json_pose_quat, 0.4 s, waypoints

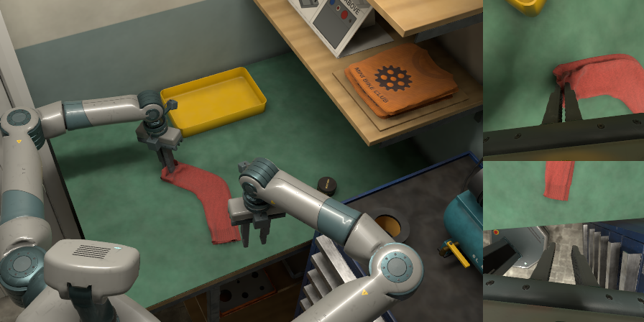R 484 -78 191, 0 0 -100, 72 -70 0, 34. L 643 324 25, 3 -15 -99, 17 -97 15, 6. Base. Camera -187 -430 1449, 54 32 -78, 54 -84 3
{"right": {"position": [0.484, -0.078, 0.191], "rotation": [0.001, 0.921, 0.389, 0.002], "gripper": 0.034}, "left": {"position": [0.643, 0.324, 0.025], "rotation": [0.077, 0.993, 0.085, 0.008], "gripper": 0.006}, "base": [0.000, 0.000, 0.000]}

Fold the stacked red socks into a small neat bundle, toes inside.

{"right": {"position": [0.483, -0.079, 0.191], "rotation": [0.000, 0.922, 0.388, 0.002]}, "left": {"position": [0.639, 0.268, 0.082], "rotation": [0.001, 1.000, 0.011, 0.003], "gripper": 0.007}}
